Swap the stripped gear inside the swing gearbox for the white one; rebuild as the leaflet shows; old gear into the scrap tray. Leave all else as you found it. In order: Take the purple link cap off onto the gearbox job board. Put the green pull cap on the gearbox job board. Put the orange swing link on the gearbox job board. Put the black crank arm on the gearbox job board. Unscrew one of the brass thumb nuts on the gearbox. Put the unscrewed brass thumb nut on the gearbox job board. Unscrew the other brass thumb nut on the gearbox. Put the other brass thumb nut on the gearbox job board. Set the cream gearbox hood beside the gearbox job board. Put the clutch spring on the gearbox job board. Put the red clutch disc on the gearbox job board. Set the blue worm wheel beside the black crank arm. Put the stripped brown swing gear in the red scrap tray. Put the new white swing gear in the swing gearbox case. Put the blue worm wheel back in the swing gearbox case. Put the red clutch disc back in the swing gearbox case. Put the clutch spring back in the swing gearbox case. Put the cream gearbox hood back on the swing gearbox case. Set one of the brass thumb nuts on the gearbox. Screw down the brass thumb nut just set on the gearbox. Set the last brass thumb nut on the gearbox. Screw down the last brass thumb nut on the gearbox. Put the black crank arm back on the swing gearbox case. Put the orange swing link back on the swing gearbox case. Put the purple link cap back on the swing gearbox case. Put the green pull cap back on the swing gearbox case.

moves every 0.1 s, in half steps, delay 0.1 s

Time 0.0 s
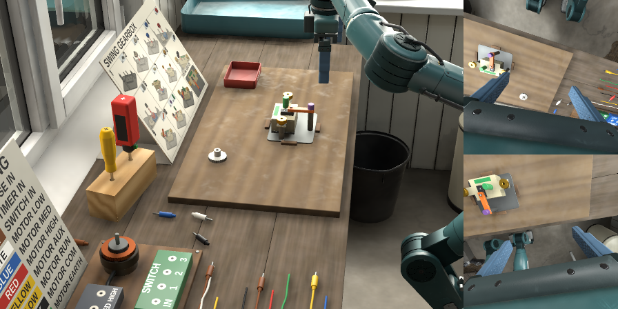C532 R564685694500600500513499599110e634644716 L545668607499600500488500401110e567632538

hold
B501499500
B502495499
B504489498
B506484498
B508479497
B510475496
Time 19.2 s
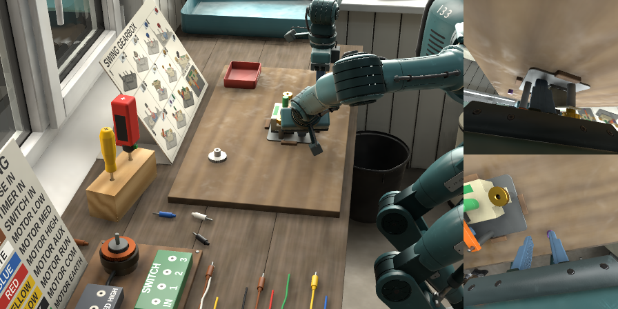C532 R553722684500600500518500598030e585660752 L538731649500573568400499500000e554648553

R423460444e453474430
R422466442
R428476447500502500500
R439490457
R459498472
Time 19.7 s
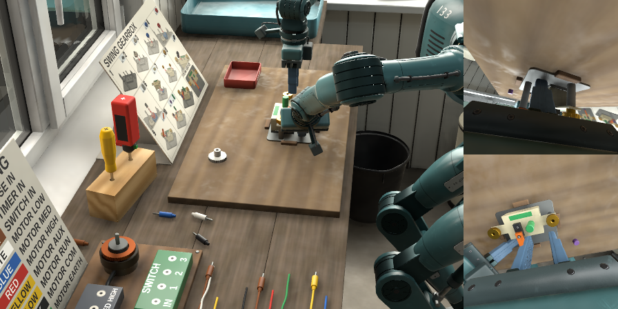C532 R533713669501600500519499598030e573655734 L538731649500573568400500500000e554648553

R480502488
hold
hold
hold
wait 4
R500522500
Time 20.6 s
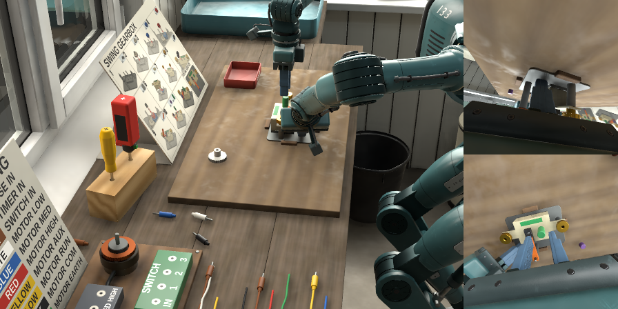C532 R529713666500600500519500598030e571655728 L538731649500573568400500500000e554648553

R500540503498500501500
R500536503
R498520501
hold
hold
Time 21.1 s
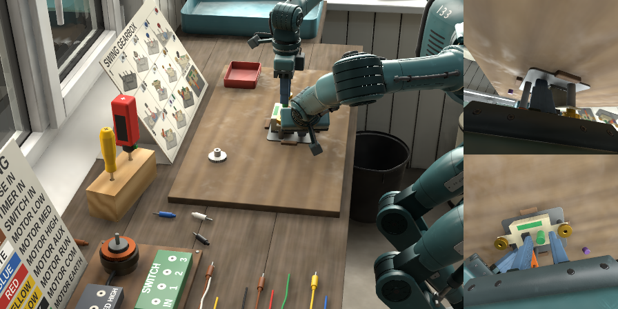C532 R529719666500600500519500598030e571659729 L538731649500573568400500500000e554648553

R498502501500500500470
hold
hold
hold
hold
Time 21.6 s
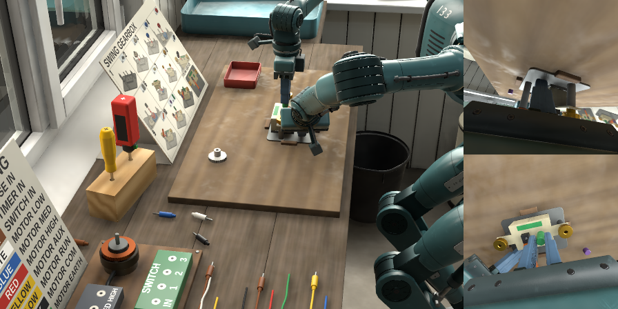C532 R529719666499600500519500598015e571659729 L538731649500573568400500500000e554648553

hold
R498500501
R498494501
R498488501
R498482501
R500488500
R499488498
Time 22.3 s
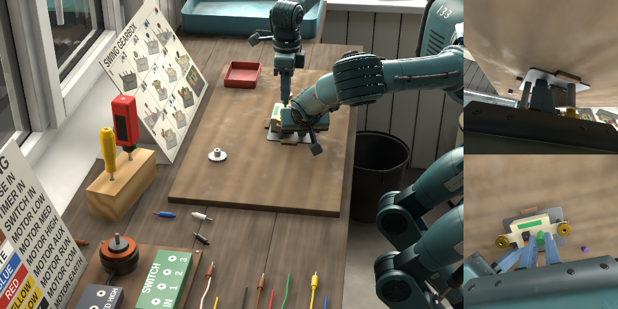C532 R529717667499600500519500598014e571658729 L538731649500573568400500500000e554648553

R499486498
R497490500
hold
hold
hold
R516496520 L495500491
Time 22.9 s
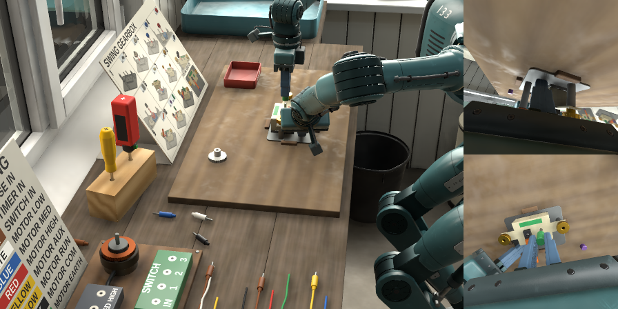C532 R529714666500600500519500598014e571657729 L538731649500573568400500500000e554648553

R536490541e521484545 L492484484496502498532
R551492559e533488566 L487464475490502500500
R561502569e542496574 L485454466483504501500
R565518573 L478456451477506501500
R565530573 L471464436474506500500e523478474
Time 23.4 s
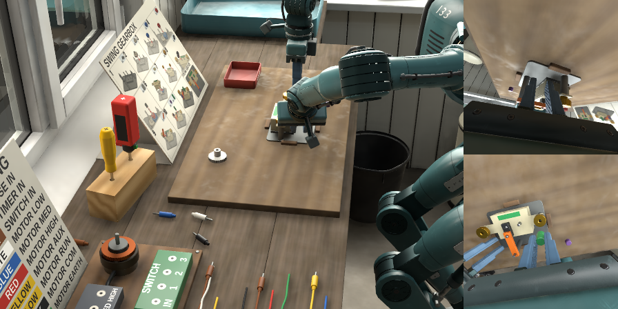C532 R539713678499600499519501598014e578655742 L535725644501578563400500502022e557643550

R563534570 L462466422470508501500e523496465
R563534570 L456470409468508503500e522504467
R559534566 L453472404466508502500e517502476
R551532556502500499500 L453470402464508504500e513496484
R537538542 L453470402464508504500
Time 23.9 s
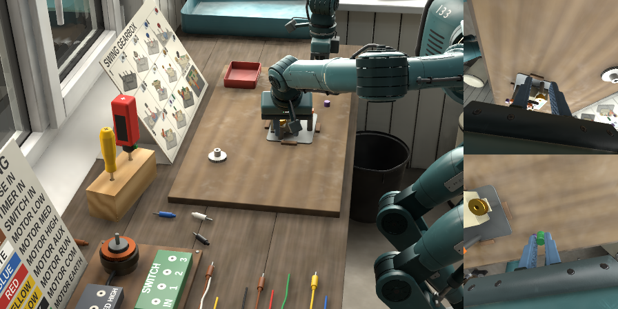C532 R554720694499600499519501598014e594658761 L527717625503590543400500508032e563641542

R526542528 L451470403467508504500
R513534515 L451472403467510504500e505494496
R505524506 L454472406465510505500e503498497
R500516500 L461476418471508506500e501492502
R499514498 L469480440478506505500
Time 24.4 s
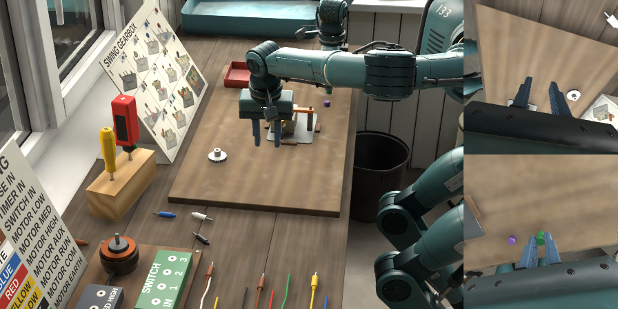C532 R562730703500600500519500598014e601662766 L514708597502599510401500516032e565639540

L483490467
L493498488
L499500498497500500500
hold
hold
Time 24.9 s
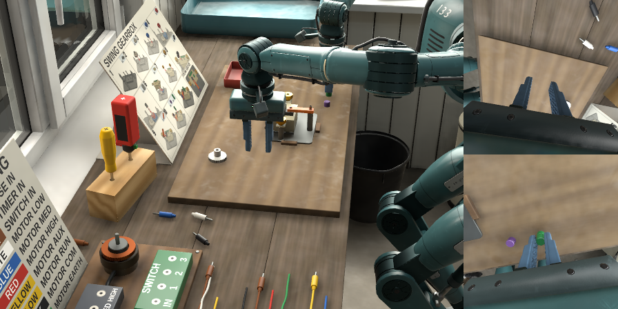C532 R562731703500600500519500598014e601662766 L510705589500600500402500518032e565637540

R500504500499500498512
hold
R500504500500500500500
hold
hold
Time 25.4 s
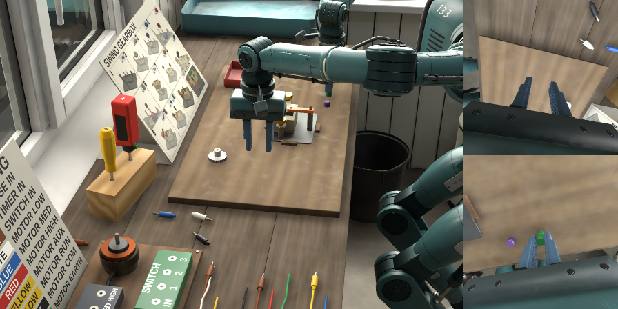C532 R562731703500600500519500598014e601663766 L510705589500600500402500518032e565637541

hold
R500496500
R500484500
R499470498
R495458491
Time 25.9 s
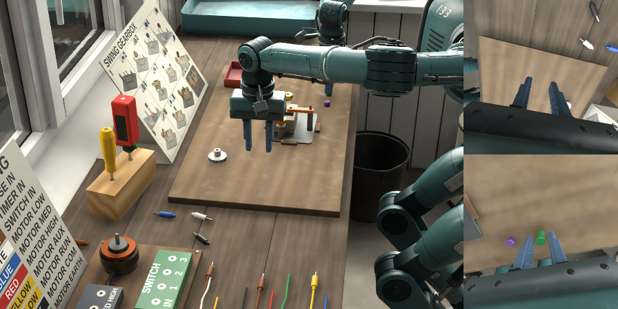C532 R562730703500600500519500598026e601662766 L510705589500600500402500518032e565637541

R489454480
R480462460
R470474442
R459478422
R453480412
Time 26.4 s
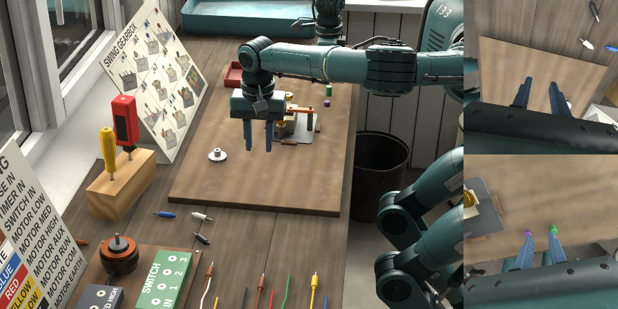C532 R557720695500600500519500598026e593659760 L510705589500600500402500518032e565637541

R451480406e428488419
R451482403e435486414
R451484403e442490410
R452486407e450494407
R459492422e463498420
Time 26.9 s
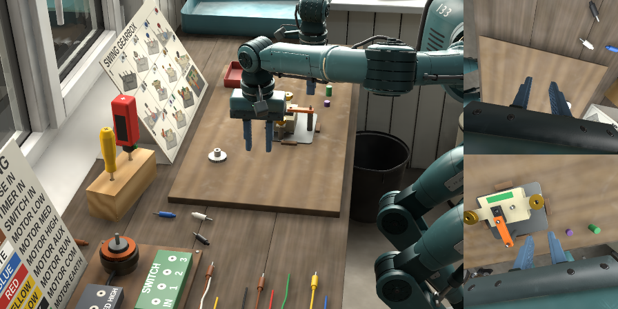C532 R545715670500600500519500598026e575656738 L510705589500600500402500518032e565637541

R469500440e475498438
R483502467e486502465
hold
hold
hold
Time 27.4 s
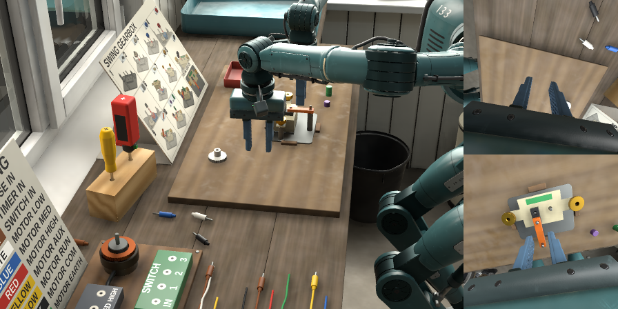C532 R538715657500600500519500598026e569656725 L510705589500600500402500518032e565637541

hold
hold
R500498500
hold
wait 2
R499522498
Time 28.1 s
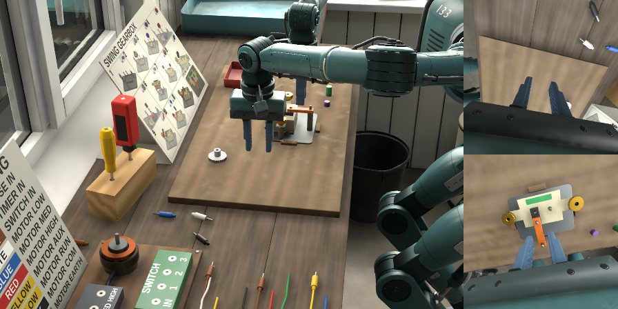C532 R538714657500600500519500598026e570656725 L510705589500600500402500518032e565637541

R499540496500502500500
R499538496
R500520500
R500508500
hold
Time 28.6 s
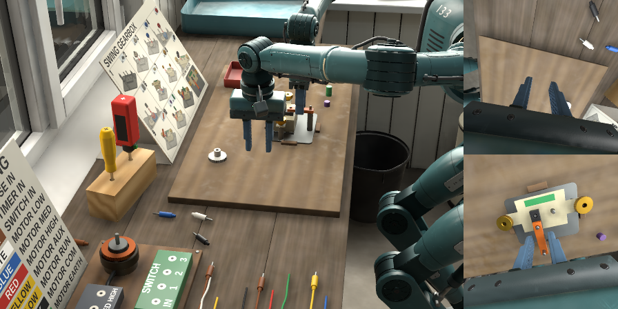C532 R538721657500600500520500598026e569659725 L510705589500600500402500518032e565637541

hold
R500500500500500500474
hold
hold
hold
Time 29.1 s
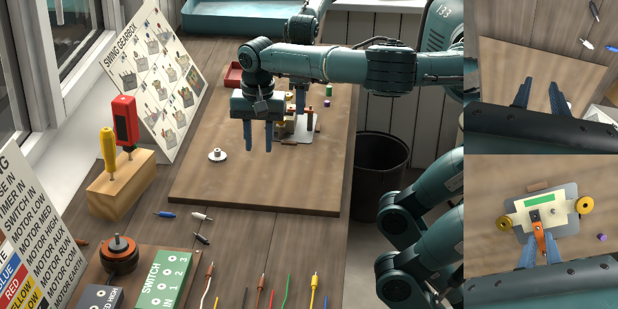C532 R538721657500600500520500598014e569660725 L510705589500600500402500518032e565637541

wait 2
R500498500
R500488500
R500476500
R500468500
R500466500
